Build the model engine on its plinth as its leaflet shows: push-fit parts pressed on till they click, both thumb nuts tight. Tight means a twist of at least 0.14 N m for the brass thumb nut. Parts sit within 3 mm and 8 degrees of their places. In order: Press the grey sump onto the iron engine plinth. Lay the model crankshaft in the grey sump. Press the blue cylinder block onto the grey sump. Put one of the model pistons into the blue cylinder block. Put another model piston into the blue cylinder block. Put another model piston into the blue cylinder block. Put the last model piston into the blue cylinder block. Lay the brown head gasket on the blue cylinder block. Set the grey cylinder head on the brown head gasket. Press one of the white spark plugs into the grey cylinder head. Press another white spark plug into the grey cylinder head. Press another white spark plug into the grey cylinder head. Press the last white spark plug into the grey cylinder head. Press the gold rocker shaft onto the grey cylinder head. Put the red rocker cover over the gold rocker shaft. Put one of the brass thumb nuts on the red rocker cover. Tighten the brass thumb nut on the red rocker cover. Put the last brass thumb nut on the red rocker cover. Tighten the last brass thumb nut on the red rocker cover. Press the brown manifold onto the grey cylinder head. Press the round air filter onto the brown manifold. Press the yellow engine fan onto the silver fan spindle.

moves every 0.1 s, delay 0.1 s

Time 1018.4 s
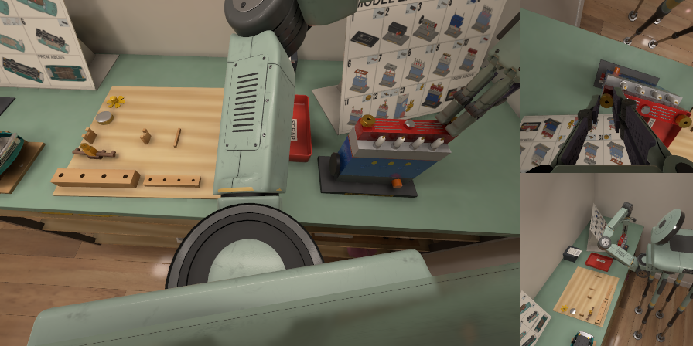C561 R580561310500600500401500485020e501536333 E492561

R499500499500553501500e501501500
R499500499500553501500e501500500
R499500499500554501500e501502501
R499500499500554501500e500499500
R499500499500554501500e503505502
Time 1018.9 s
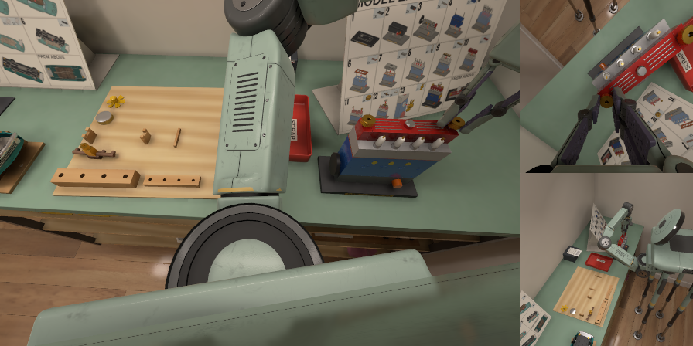C561 R581561310500600500436500576020e501536333 E492561

R499500500500551500510
R499500500500533500508e505508503
R500500500500511501500e498495498
R500499499500481501500
R500500500500457500500
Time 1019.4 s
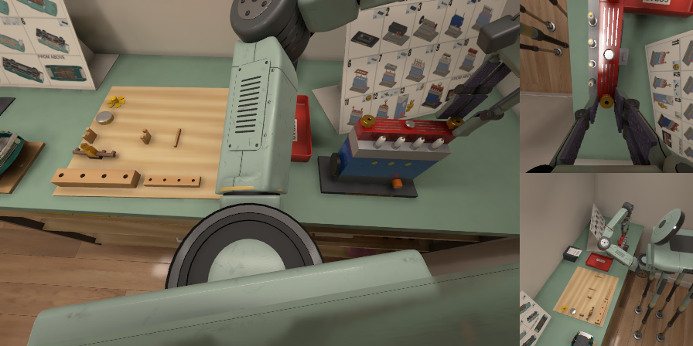C561 R580561310500600501499499600028e503538334 E492561

R500500500500446500500
R500500500500444500500
R500499500500445500500e489480489
R500499500500445499500e495492496
R500500500500446499500e499502501
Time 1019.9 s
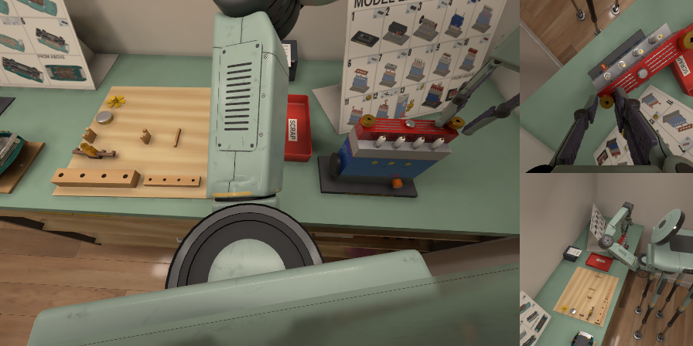C561 R580561310499600500418499558028e497527329 E492561

R500501500500446500500e500502501
R500500500500446500500e500501500
R500499500500445500500e501503502
R500500501500445500500e499499500
R500501500500446500500e498497498
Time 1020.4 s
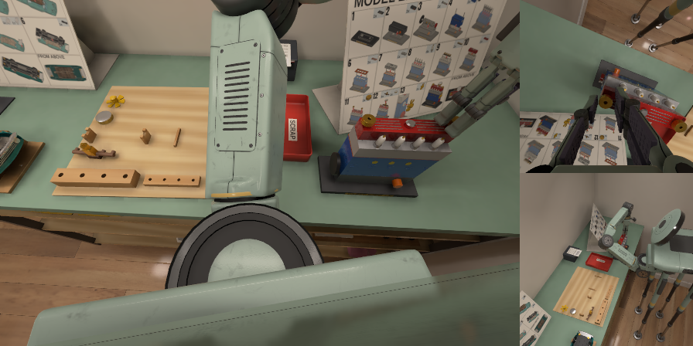C561 R580560310500600500409500459028e497527329 E492561

R500500500500444500500e500501500
R500500500500445500500e501503502
R500500500500445500500e500501501
R500500500500446500500e500500500
R500500500500446500500e499499499
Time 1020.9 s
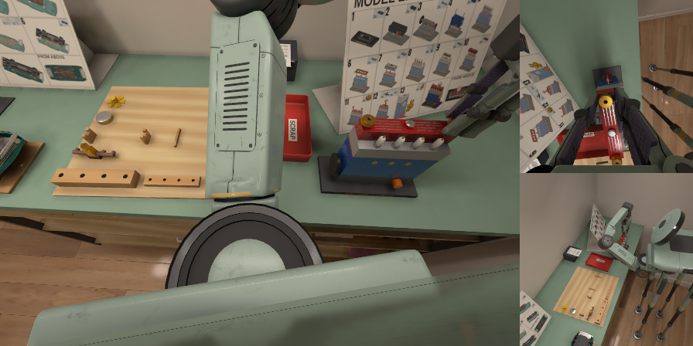C561 R580561310500600499489499401028e496527329 E492561

R500500500500445500500e499498499
R500500500500445500500e500499500
R500500500500446500500e501502501
R500500500500446500500e502503502
R500500500500445500500e499497498
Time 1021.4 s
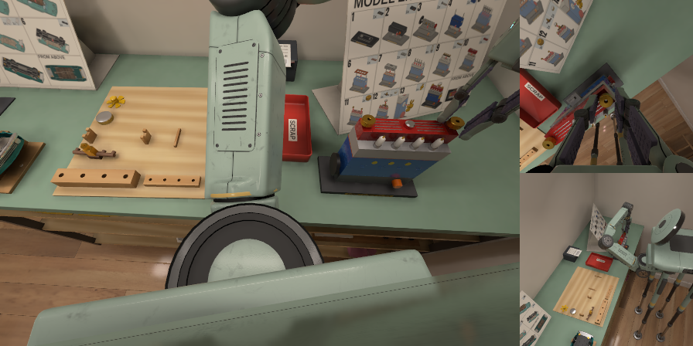C561 R580561310501600500573499432028e496527329 E492561

R500500500500445500500e499497498
R500500500500445500500e501501500
R500500500500445500500e500497499
R500500500500445500500e500497499
R500500500500444500500e497492495
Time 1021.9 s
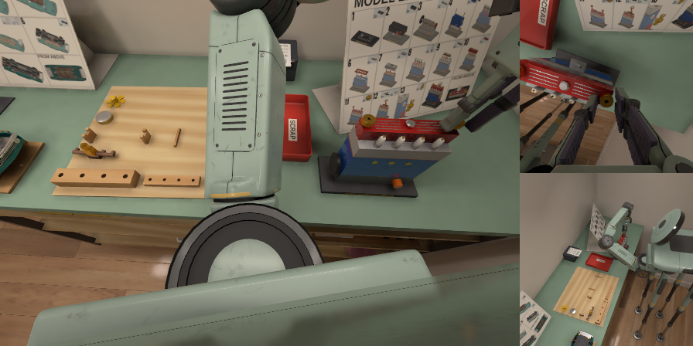C561 R580561310501600500592499538028e496526329 E492561

R500500500500450500487
R500500500500471500500
hold
R500501500499501500500
hold
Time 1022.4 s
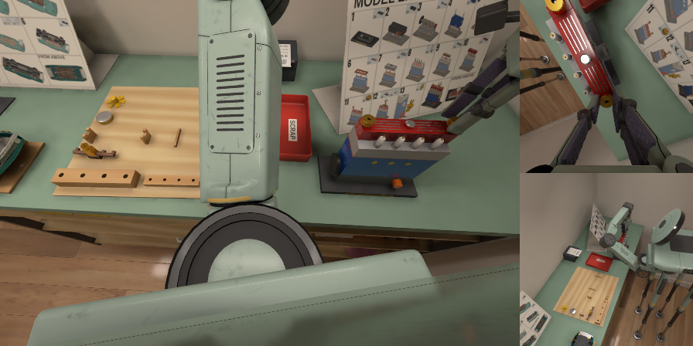C561 R581561310500600501547499588021e494521325 E492561

R499500500500501500500
R499500500500501500494
hold
hold
R500500500500523500500
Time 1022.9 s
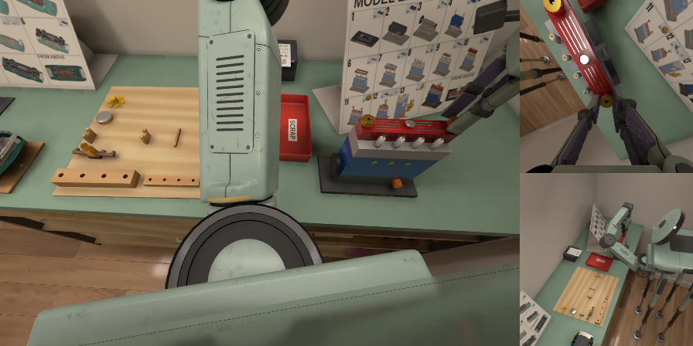C561 R580561310500600500549499587020e494521326 E492561

R500500500500546500500e510524515
R500500500500553500500
R500500500500554500500
R500500500500555500500e514525512
R500500500500554500500e508514507
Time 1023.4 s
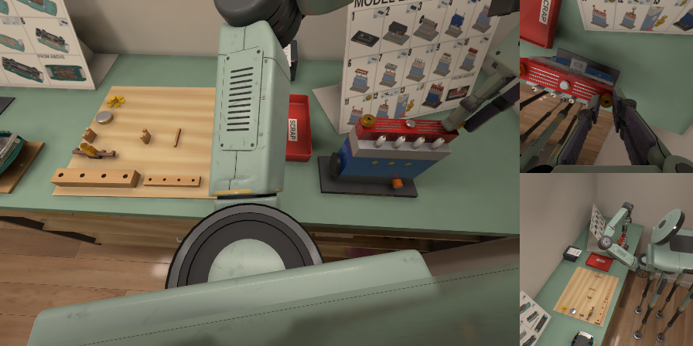C561 R580561310500600500598500521020e498531332 E492561

R500500499500554500500e504506503
R500500499500554500500e501502501
R500500499500555500500e498498499
R500500499500554500500e500500500
R500500499500554500500e501501500
